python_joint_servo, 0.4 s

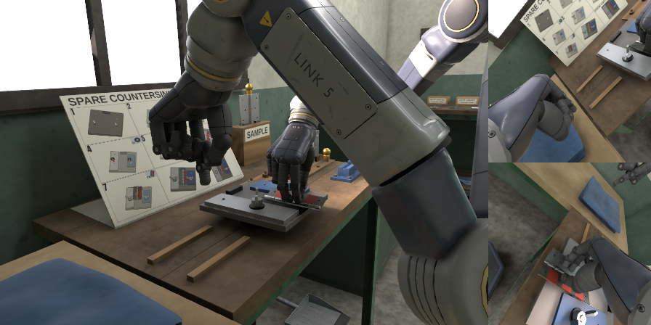R joints 39 48 -86 106 59 -70 -18, 385 0 63, 0 -3 -100, 23 97 -3, 9, tips 15 36 124, 23 59 125, 6 60 125, -10 41 65, -22 39 60. L joints 58 38 -43 114 51 -102 -13, 443 259 172, 0 -1 -100, -88 47 0, 0, tips 21 -44 80, 17 -47 124, 6 -43 74, -10 -40 67, -22 -39 60. Torso joints 592. Base. Camera 235 624 296, 37 -89 -25, -93 -38 -4
right.servo_j([0.687, 0.834, -1.494, 1.847, 1.038, -1.214, -0.309])
right.gripper.move(0.009)
right.move_thumb(0.015, 0.036, 0.124)
right.move_index(0.023, 0.059, 0.125)
right.move_middle(0.006, 0.060, 0.125)
right.move_ring(-0.010, 0.041, 0.065)
right.move_little(-0.022, 0.039, 0.060)
left.servo_j([1.013, 0.667, -0.745, 1.995, 0.883, -1.776, -0.232])
left.gripper.move(0.000)
left.move_thumb(0.021, -0.044, 0.080)
left.move_index(0.017, -0.047, 0.124)
left.move_middle(0.006, -0.043, 0.074)
left.move_ring(-0.010, -0.040, 0.067)
left.move_little(-0.022, -0.039, 0.060)
torso.move(0.592)
base.move(0.000, 0.000, 0.000)

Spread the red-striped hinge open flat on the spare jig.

right.servo_j([0.658, 0.834, -1.486, 1.807, 1.036, -1.202, -0.319])
right.gripper.move(0.015)
right.move_thumb(0.015, 0.031, 0.125)
right.move_index(0.023, 0.061, 0.126)
right.move_middle(0.006, 0.061, 0.126)
right.move_ring(-0.010, 0.041, 0.066)
right.move_little(-0.021, 0.039, 0.060)
left.servo_j([1.011, 0.669, -0.745, 1.991, 0.883, -1.775, -0.232])
left.move_index(0.017, -0.048, 0.125)
